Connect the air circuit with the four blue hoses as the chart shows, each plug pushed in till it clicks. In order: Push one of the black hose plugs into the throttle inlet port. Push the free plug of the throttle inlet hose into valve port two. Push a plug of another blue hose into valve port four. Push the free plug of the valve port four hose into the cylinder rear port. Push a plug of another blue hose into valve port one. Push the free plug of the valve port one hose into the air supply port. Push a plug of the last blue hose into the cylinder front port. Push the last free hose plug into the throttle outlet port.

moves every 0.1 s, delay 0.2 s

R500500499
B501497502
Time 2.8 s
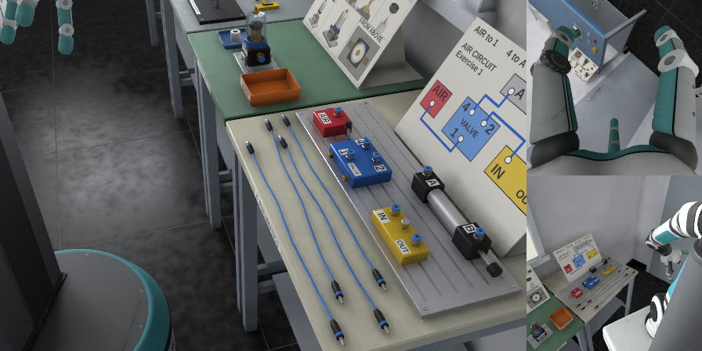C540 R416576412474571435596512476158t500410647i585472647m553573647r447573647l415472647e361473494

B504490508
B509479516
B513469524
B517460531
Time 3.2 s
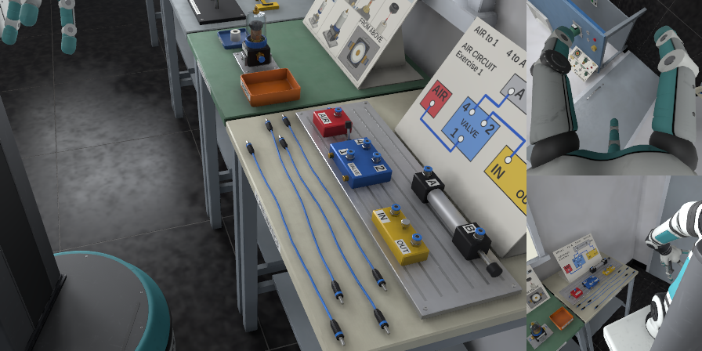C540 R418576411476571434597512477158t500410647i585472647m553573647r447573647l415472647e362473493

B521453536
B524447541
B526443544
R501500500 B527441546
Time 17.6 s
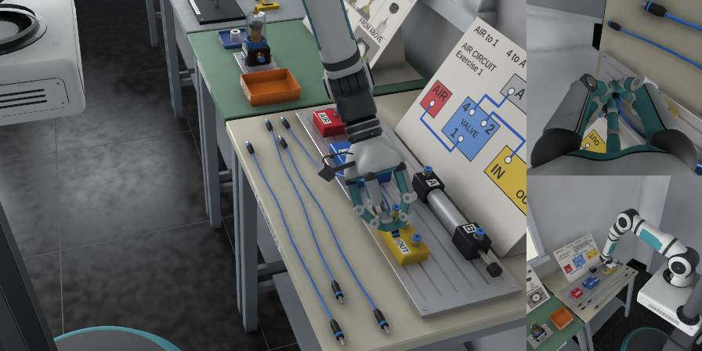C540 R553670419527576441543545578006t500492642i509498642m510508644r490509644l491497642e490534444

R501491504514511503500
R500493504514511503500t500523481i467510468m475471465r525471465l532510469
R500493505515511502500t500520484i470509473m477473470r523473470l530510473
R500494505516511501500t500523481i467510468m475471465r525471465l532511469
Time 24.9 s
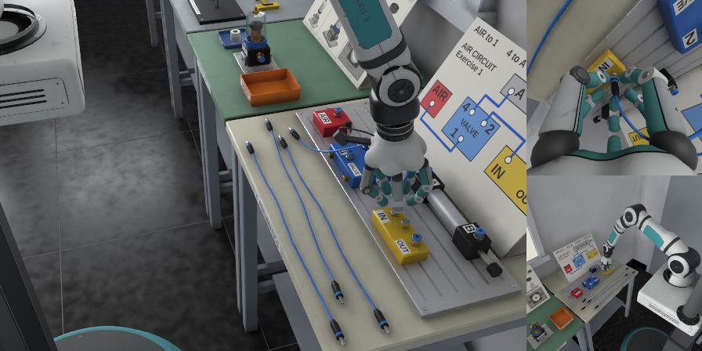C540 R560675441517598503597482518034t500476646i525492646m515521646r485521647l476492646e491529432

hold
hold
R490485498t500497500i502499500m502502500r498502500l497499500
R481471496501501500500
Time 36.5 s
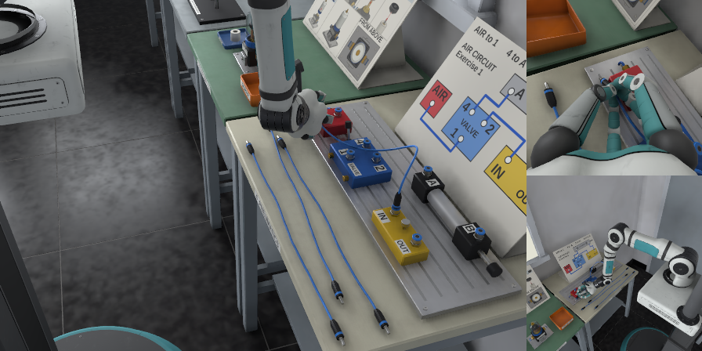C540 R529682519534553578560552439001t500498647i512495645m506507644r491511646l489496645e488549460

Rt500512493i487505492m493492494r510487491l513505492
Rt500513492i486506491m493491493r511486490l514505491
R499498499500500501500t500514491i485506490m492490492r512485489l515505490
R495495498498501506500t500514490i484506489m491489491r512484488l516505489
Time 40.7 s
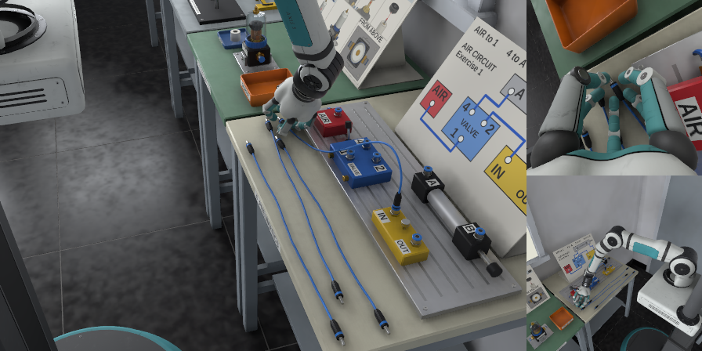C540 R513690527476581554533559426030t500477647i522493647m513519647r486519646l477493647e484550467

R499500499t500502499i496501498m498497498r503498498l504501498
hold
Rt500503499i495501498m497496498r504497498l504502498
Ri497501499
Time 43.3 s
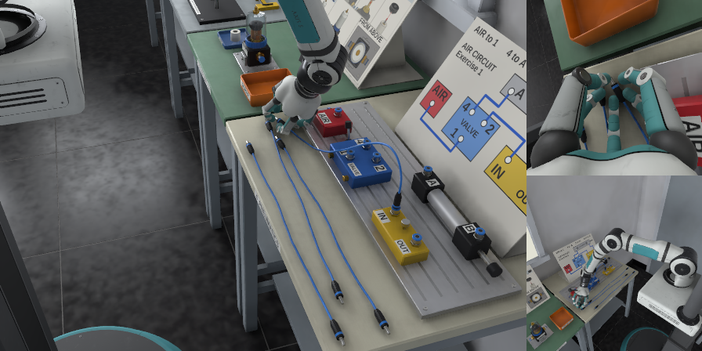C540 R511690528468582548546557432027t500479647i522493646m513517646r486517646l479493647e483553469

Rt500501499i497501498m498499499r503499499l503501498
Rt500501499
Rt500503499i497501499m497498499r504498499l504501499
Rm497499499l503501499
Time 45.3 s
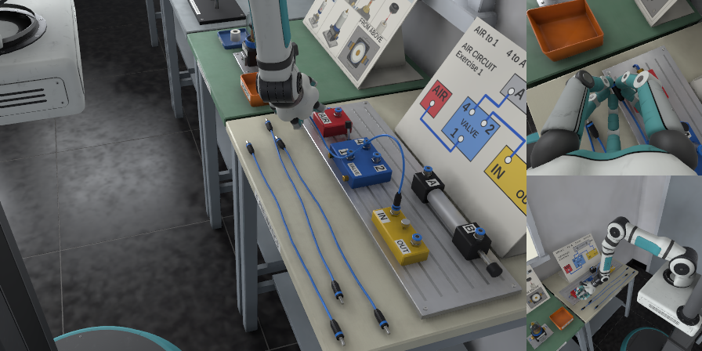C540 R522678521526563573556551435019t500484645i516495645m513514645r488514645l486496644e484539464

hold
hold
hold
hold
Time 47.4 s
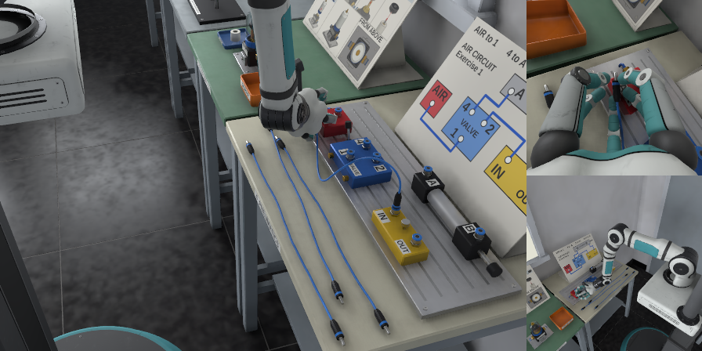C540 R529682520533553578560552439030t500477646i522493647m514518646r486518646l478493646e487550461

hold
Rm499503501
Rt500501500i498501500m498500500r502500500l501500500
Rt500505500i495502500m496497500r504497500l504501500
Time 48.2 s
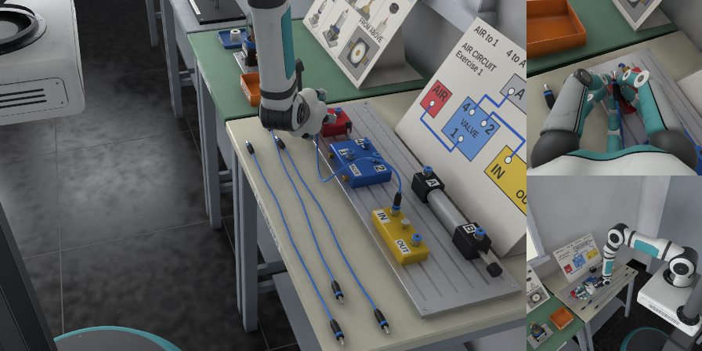C540 R529682520533553578560552439024t500481647i518494647m513516647r486516647l481494646e487550461

Rt500517491i476508485m485481485r517480484l523508486
Rt500524484i468510474m480473475r522473473l531511475
Rt500522484i470510474m482475475r521475473l529510475
Rt500520485i471510475m482476476r520476475l528509477
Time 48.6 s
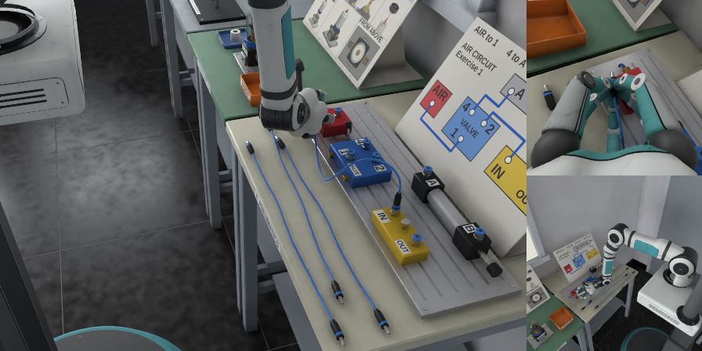C540 R529682520533553578560552439009t500487644i511496644m507509644r491510645l488496644e487550461

R499500498t500523483i468511471m480474472r522473471l530511473
Rt500525480i465512466m478472467r523471466l533512468
Rt500526479i464512464m478471466r524470464l534512467
hold
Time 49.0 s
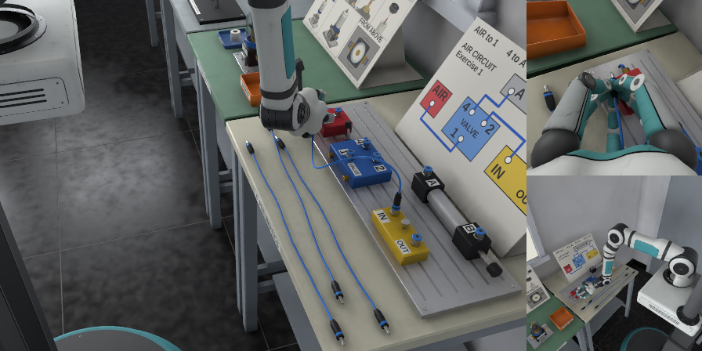C540 R529682520533553578560552439007t500488643i510496644m507508643r491509644l489496643e487550461

hold
R497489497500496503500
R495478496499491505500
R496472494498487506500
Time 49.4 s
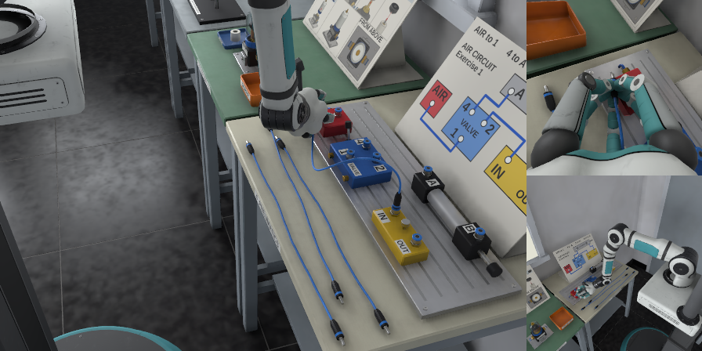C540 R529682520533553578560552439007t500489643i510497643m507508643r491508644l490496643e487550461

R498472492496484506500
R502474489493483505500
R505476486491483503500
R508479483488484501500
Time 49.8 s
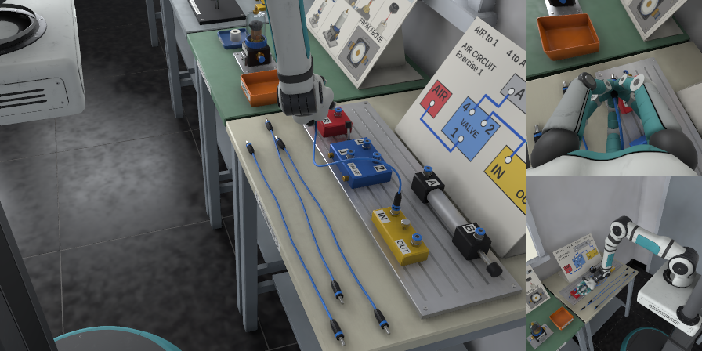C540 R527672518515557581566555449006t500489643i510497643m507508643r491508644l489496643e488539455

R511483482487485500500
R512486482486487498500
R512489483485488497500
R512491484484488495500
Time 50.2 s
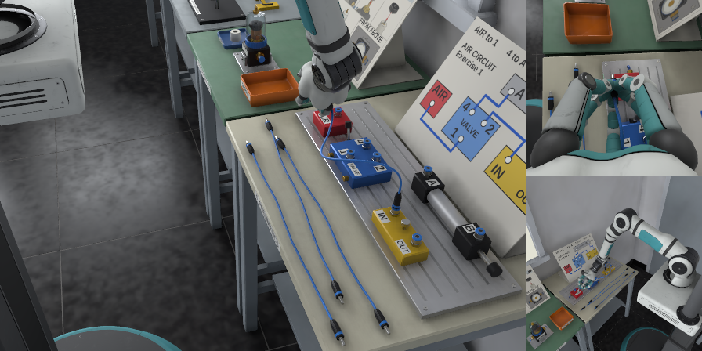C540 R530664512495570571576549457006t500489643i510497643m507508643r491508644l490496643e487530450

R513493484484489494500
R512493484484491494500
R512494484484491493500
R512496484484491492500
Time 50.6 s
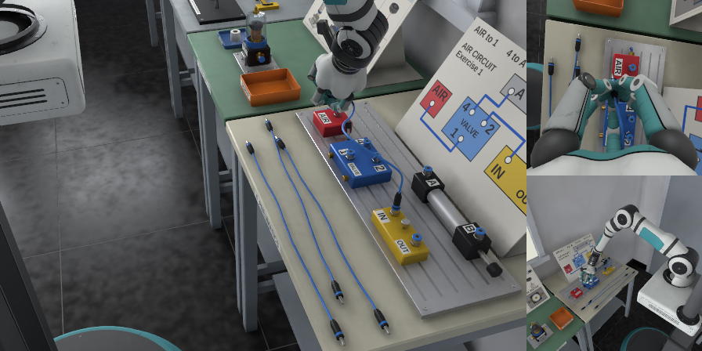C540 R535661504490585552586534461006t500489643i510497643m507508643r491508644l490496643e485525450

R512496485484492492500
R512497485484492491500
R512498484484492490500
R512499484485492490500
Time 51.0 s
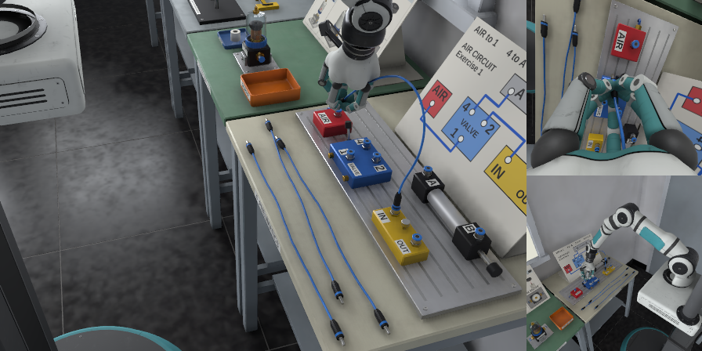C540 R541659497495595529593515467006t500489643i510497643m507508643r491508644l490496643e482522453

R512500484486492490500
R513501483486492489500
R514503483486491488500
R514506484487490488500
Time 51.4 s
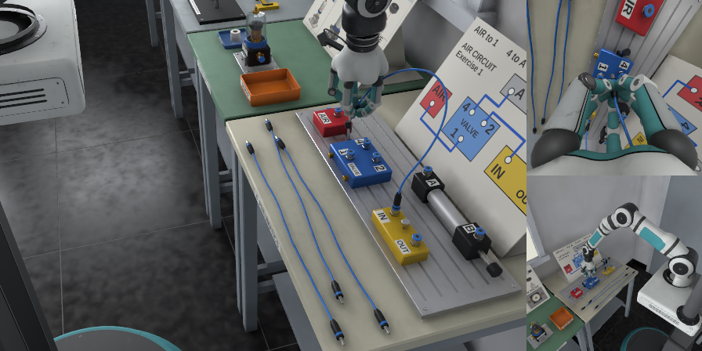C540 R547660489507599508597495477006t500489643i510497643m507508643r491508644l490496643e481522456

R513510484488490488500
R510515487489490490500
R507517492491490492500
R504511497495493494500
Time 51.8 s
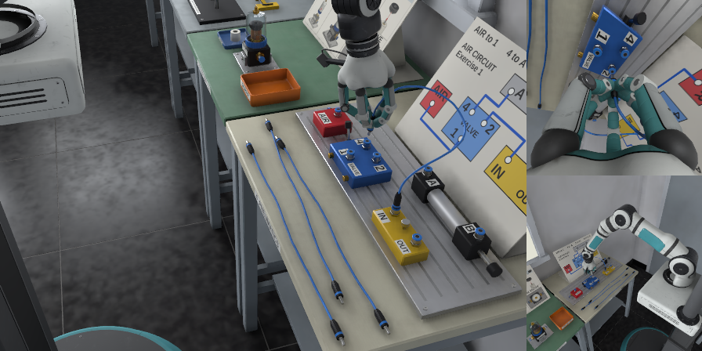C540 R554662482524597491597475494006t500489643i510497643m507508643r491508644l490496643e480523458

hold
hold
hold
hold
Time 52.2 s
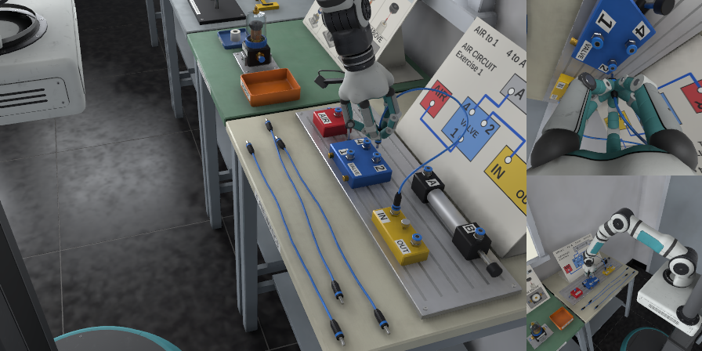C540 R557667480533593486594467506006t500489643i510497643m507508643r491508644l490496643e481527460

R499507498503500501500
R499512498505500502500
R500510497504500501500
R501504499
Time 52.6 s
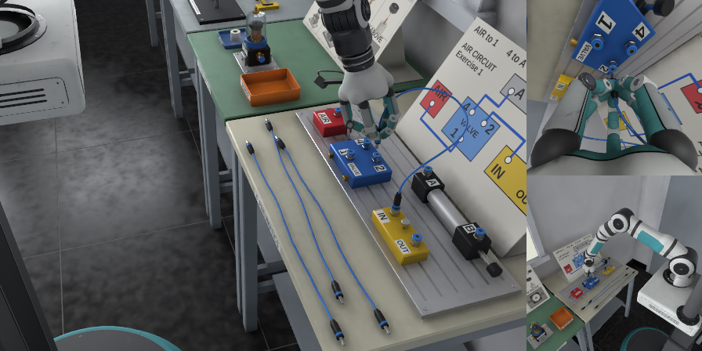C540 R557668480533594487594468506006t500489643i510497643m507508643r491508644l490496643e482528460

R501501498
R502501498
R501502498
R499502498
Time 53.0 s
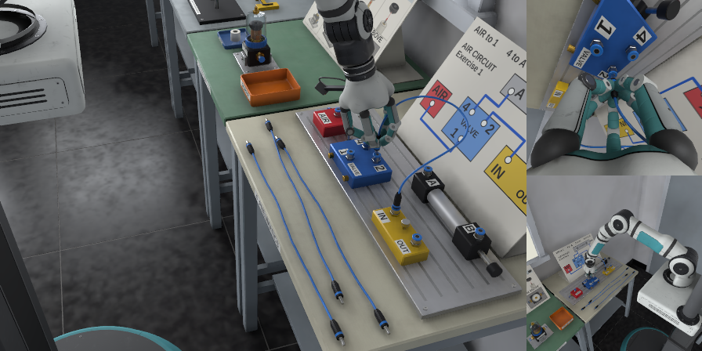C540 R557671480532594491595468505006t500489643i510497643m507508643r491508644l490496643e483530459

R498501499
hold
hold
hold
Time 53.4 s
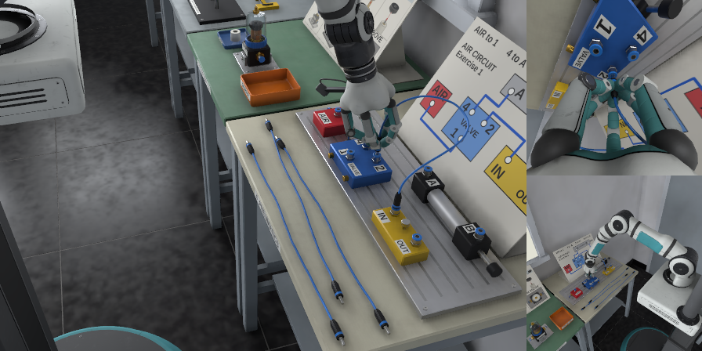C540 R558672480532594491595468504006t500489643i510497643m507508643r491508644l490496643e483531459

R499503498
R499506498
R499508498500500501500
R499509499
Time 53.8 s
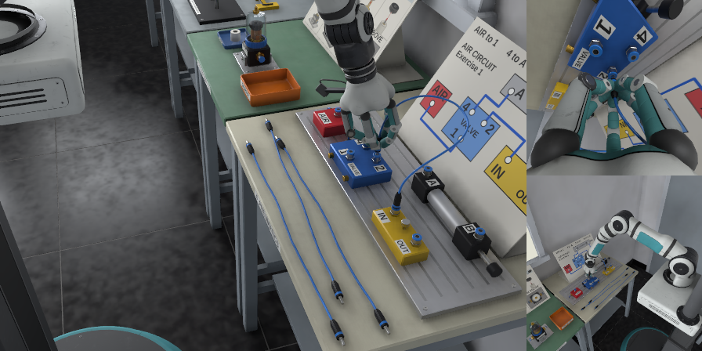C540 R558673480532594491595468504006t500489643i510497643m507508643r491508644l490496643e483531459

R499510498500500501500
R499511498500500502500
hold
hold
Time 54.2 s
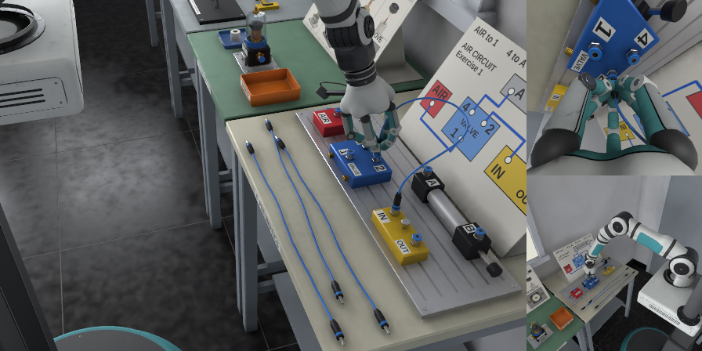C540 R558675480531595491595469504006t500489643i510497643m507509643r491508644l490496642e484533459

hold
R499501498
R499496498
R498496498
hold
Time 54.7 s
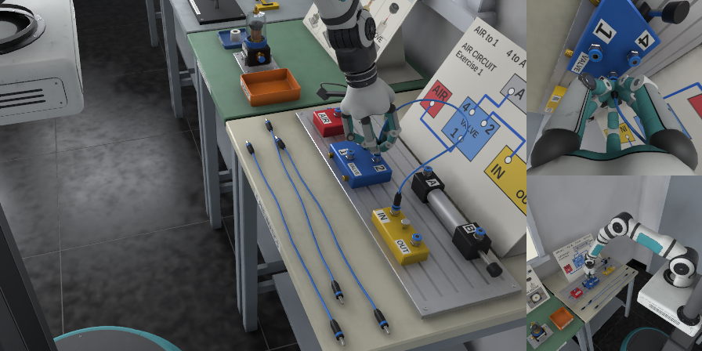C540 R558675480530595491595470504006t500489643i510497643m507509643r491508644l490496642e484534459

hold
R499496499t500520485i471509475m482476476r520476475l527510477
Rt500507495i489503493m493491493r508491493l510504493
Rt500499500i499500500m500500501r500500501l501500500
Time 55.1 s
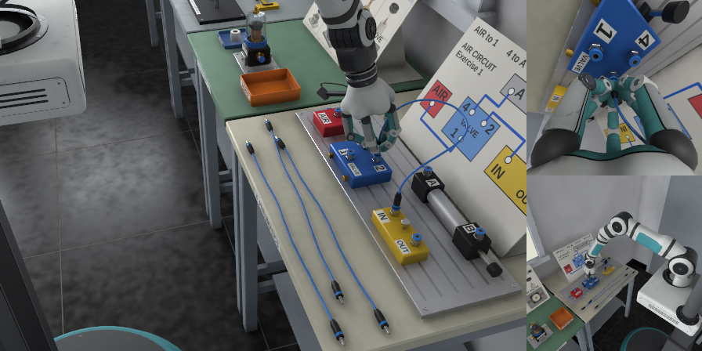C540 R558675480530595491595470504006t500489643i510497643m507509643r491508644l490496642e484533459

Ri500500499m500501500r500500499l500500499
Ri500500499m500500499r500500499l500500499
Rt500500499i500500499m500500499r500500499l500500499
Rt500498499i502500499m501501499r499501499l498500499
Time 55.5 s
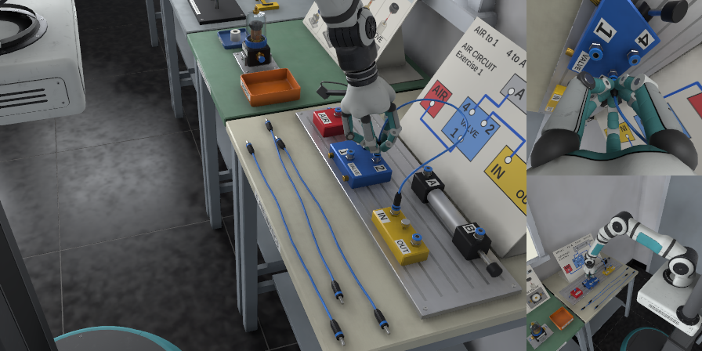C540 R558674480530595491595470504011t500487644i512496645m508510644r490510645l488495644e484533459

Rt500492501i508498500m504506500r496507500l493498501
Rt500490502i511497501m506509501r496509501l490498502
Rt500492503i509497503m504507503r497508502l492498503
hold
Rt500498501m501502501
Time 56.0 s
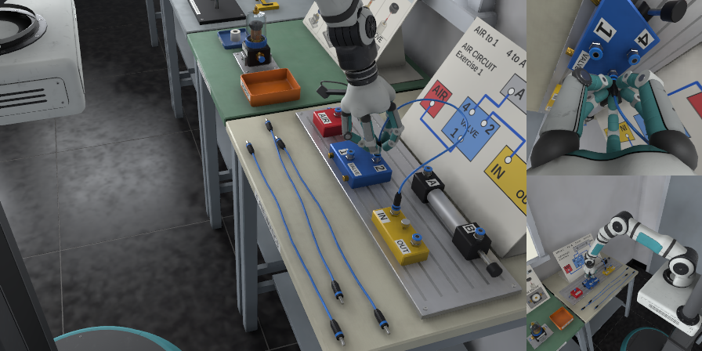C540 R558674480530595491595470504024t500480644i519495644m512515644r487515644l482494644e484533459

Rm501501501r500501501l499500501
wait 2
R491486501501501500500t500497500i503499500m502503500r498503500l497499500
R483473504501502501500
R480467505503507503500l497499500
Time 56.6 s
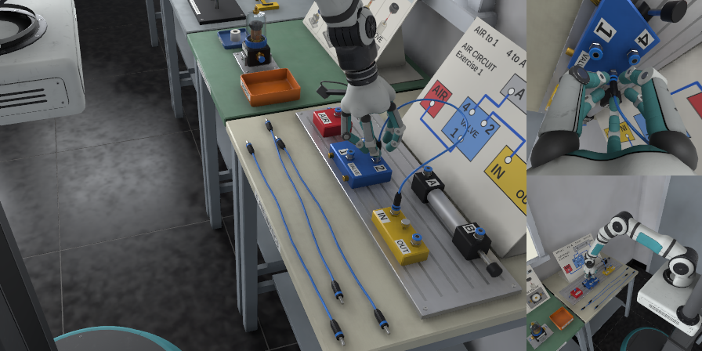C540 R558674480530595491595470504033t500475646i524493646m515520647r485520647l477493646e484533459

R479469505506513505500i501499500
R480470505508515507500
R479472506509515508500
R477477509509514509500
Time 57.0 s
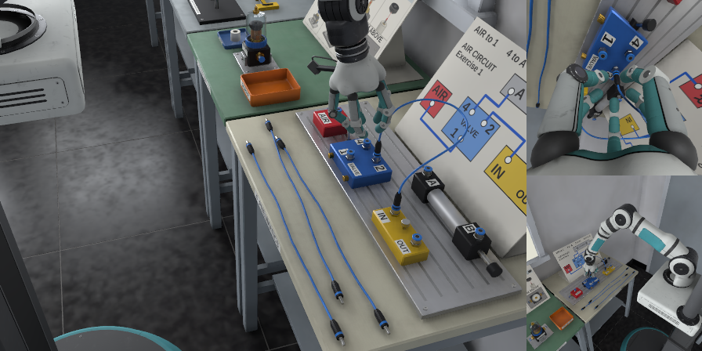C540 R550662482526596492596474493040t500473646i526492646m517523647r484523647l474492646e479520459

R475482514509513510500
R475487518510512511500
R474491519510512511500
R474494519510512511500
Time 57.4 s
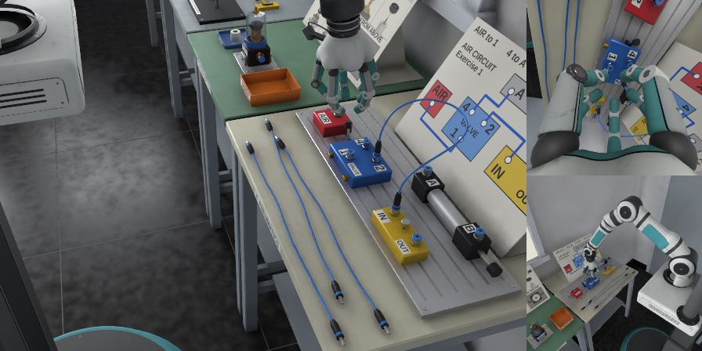C540 R539652487512599501595488470040t500473646i526491646m517523647r483523647l473492646e474511456

R475496520510511511500
R476500520510511512500
R477504519510511512500
R479509517510511512500
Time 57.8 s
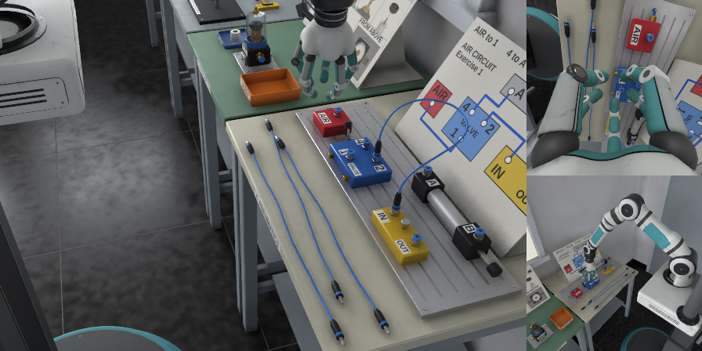C540 R528649497498599515588509453040t500473646i526491646m517523647r483523647l473492646e472509456

R481514514510511512500
R485519510509512512500
R489522507509512512500
R492524504508513511500
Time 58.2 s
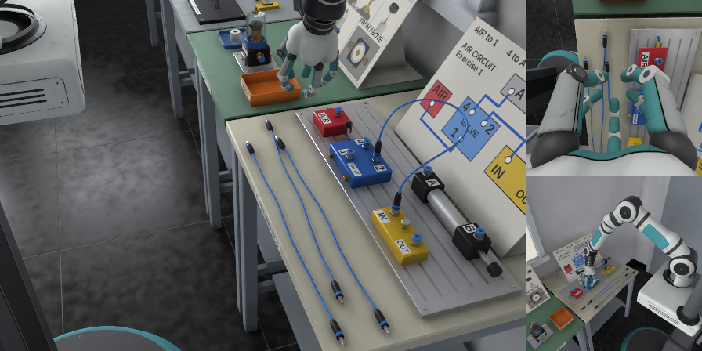C540 R519653505485594530575531442040t500473646i526491646m517523647r483523647l473492646e474512457

R494525502508514510500
R495525500508514509500
R497525498508514509500
R499525497507514509500
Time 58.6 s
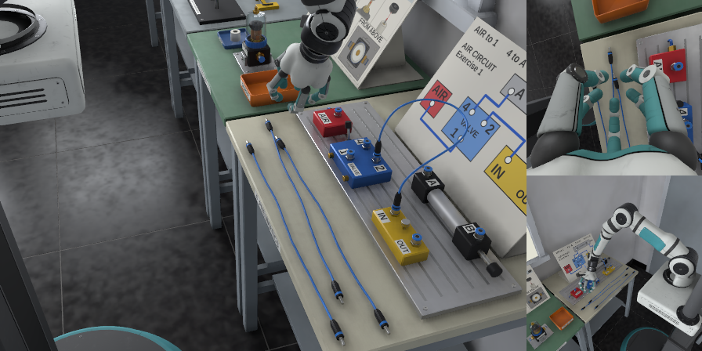C540 R515663508477587544556549433040t500473646i526491646m517523647r483523647l473492646e481523457

R499525496507515508500
R499524496507515507500
R499521496506514506500
R499512497504508503500
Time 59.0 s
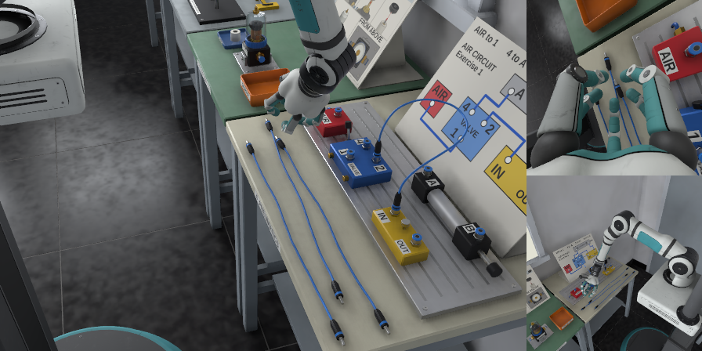C540 R514675508477578558533563430040t500473646i526491646m517523647r483523647l473492646e487534454

hold
R500499499
hold
R498500499
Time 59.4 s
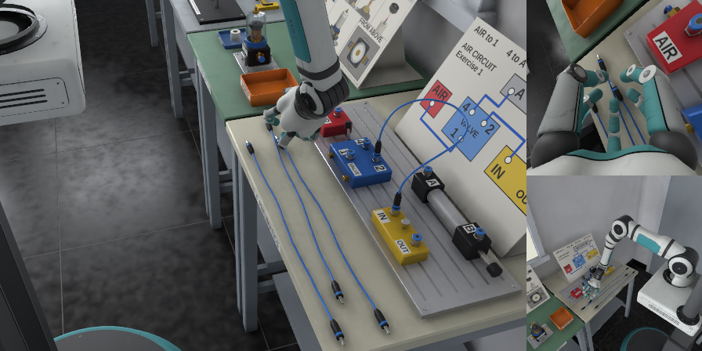C540 R514681508480573566521569430040t500473646i526491646m517523647r483523647l473492646e489541453

R493506500
R488512501
R490514500
R496511500500500500500
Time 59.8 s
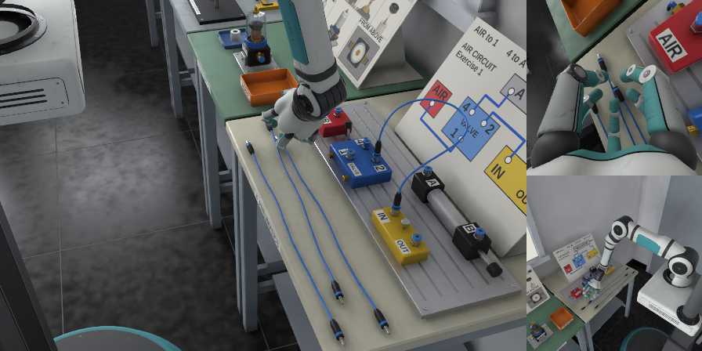C540 R512683508480573566521568430040t500473646i526491646m517523647r483523647l473492646e489542453

R500507500
R503502500
R503501500
R503502501
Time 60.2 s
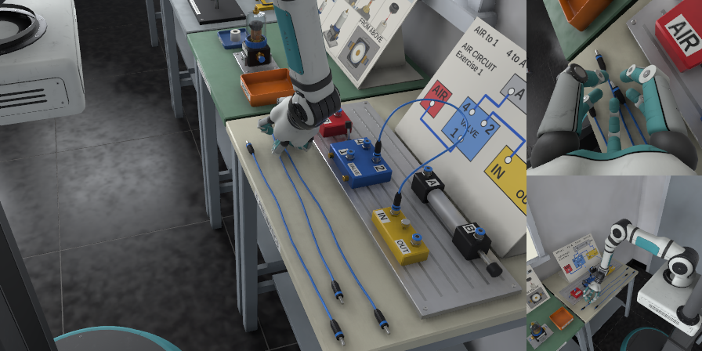C540 R511687508480573565521568430040t500473646i526491646m517523647r483523647l473492646e490546454

R503503501
R503502501
hold
hold
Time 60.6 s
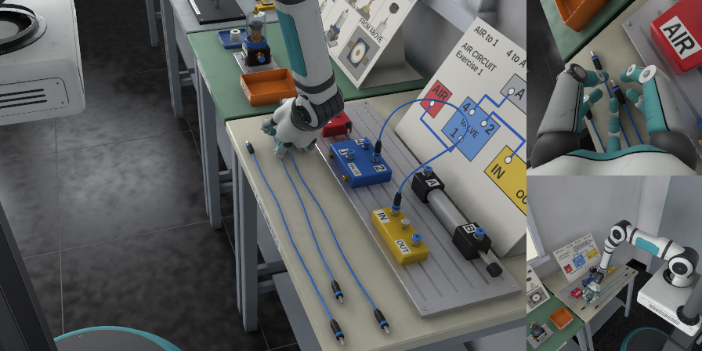C540 R513689509480573565521568430039t500473646i526491646m517523647r483522646l473492646e490548454

R500500499
Rr502502500
Rm499499500l501500500
R500501499t500503500i496501500m497497500r504498500l504501500
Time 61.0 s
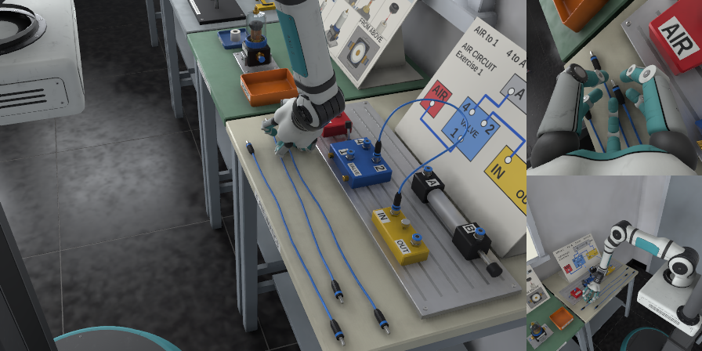C540 R513689509480573565521568430039t500473646i526491646m517522646r482521646l473492646e490548454

R501502499t500507500m497496500r505496500
R501503498t500504501i496502500m497496500r503498501l505501500
R501504498t500504500i495502500m497496500r503499501l505501500
Rt500504500m497497500r504499501l505502500
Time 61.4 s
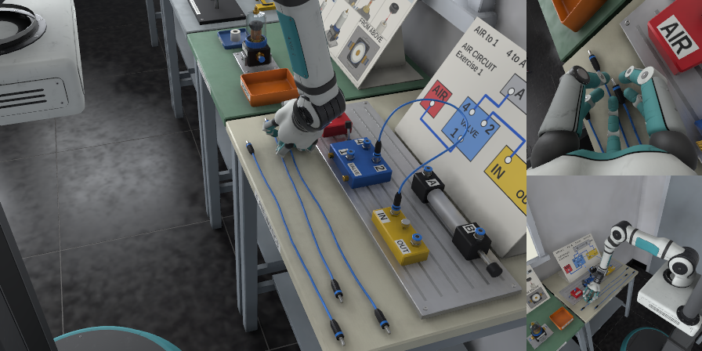C540 R513689509480573565521568430030t500477646i523492647m514519646r485517646l476492647e490549454

Rt500501499i499500499m499501500r502502500l501501499
Rt500503499i496501498m497498499r505499499l504502498
Rt500503499i496501498m497497498l504501498
hold
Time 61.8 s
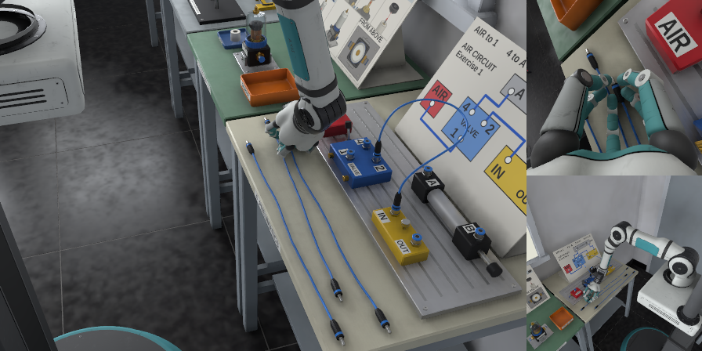C540 R514690509480573565521568430023t500480646i520494646m512515646r486513646l481494646e490550454

hold
Rr504501499
hold
R500494500501501498500i499500500
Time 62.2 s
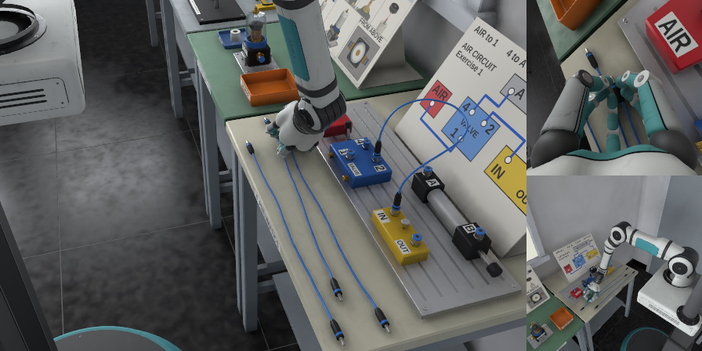C540 R514690509480573565521568430018t500483645i516495645m512513645r487512645l484495645e490550454

R501485501502501495500
R502481502503501490500
R502482503504502486500
R503484504505502483500
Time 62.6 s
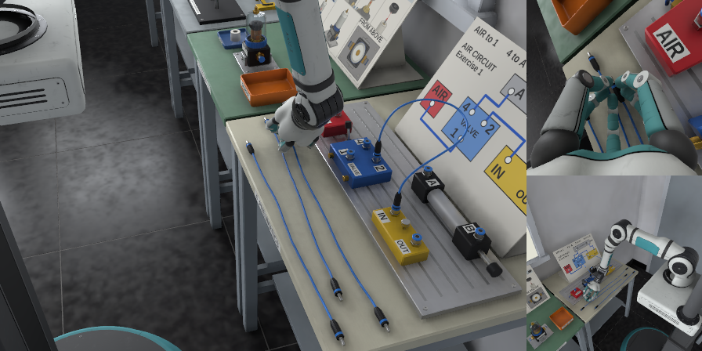C540 R515686509485573567524568431019t500483645i515495645m512513645r488513645l484495645e490547454

R505486505505502482500
R507489507505502483500
R509491509505502483500
R510494509505502483500
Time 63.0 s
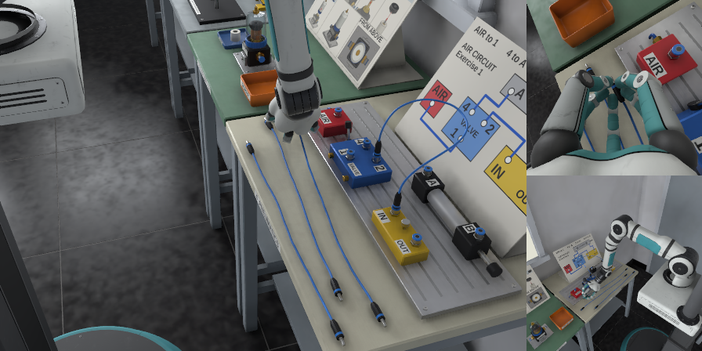C540 R517680512505570572538565434019t500483645i515495645m512513645r488513645l485495645e488539455

R510497510505502482500
R510499510505502482500
R510500510505502483500
R510504507504502488500
